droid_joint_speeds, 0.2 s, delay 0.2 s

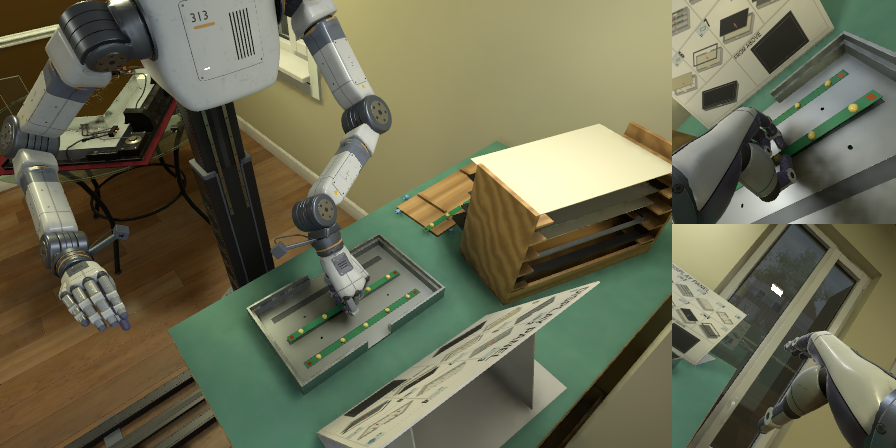R joints -42 34 20 111 10 19 28, 418 -420 172, 82 7 -57, 57 5 82, 96, tips 15 -12 123, 21 106 124, 4 106 125, -13 107 122, -28 104 102. L joints 38 8 -72 77 4 -69 69, 546 -41 9, 0 0 -100, -100 3 0, 3, tips 18 -33 106, 19 -58 108, 6 -45 63, -10 -42 56, -22 -41 51. Torso joints 879. Base. Camera 993 -367 763, -60 43 -68, 62 79 -5

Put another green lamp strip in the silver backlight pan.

[0.00, 0.00, 0.00, 0.00, 0.00, 0.00, 0.00, 0.00, 0.000, 0.000, 0.000, 0.000, 0.000, 0.000, 0.000, 0.000, 0.000, 0.000, 0.000, 0.000, 0.000, 0.000, 0.000, -0.01, -0.02, 0.00, -0.06, -0.01, 0.04, 0.00, 1.00, 0.000, 0.000, 0.000, 0.000, 0.000, 0.000, 0.000, 0.000, 0.000, 0.000, 0.000, 0.000, 0.000, 0.000, 0.000, 0.000, 0.000, 0.000, 0.00]
